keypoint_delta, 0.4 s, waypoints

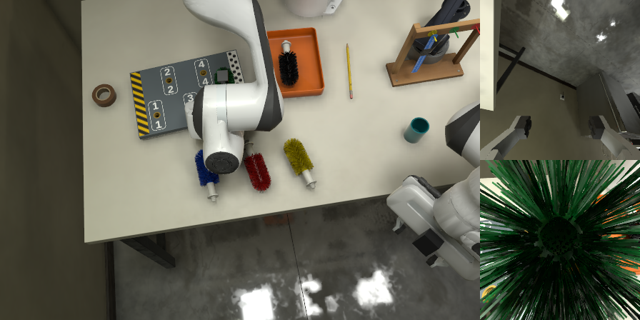R -86 960 547, -2 54 84, 100 0 2, 17. L 294 843 151, -34 91 -24, 66 5 -75, 70. Camera 1013, -5 93 37, 100 6 0

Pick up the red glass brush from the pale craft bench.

R443500513608498494592498462 L500500500
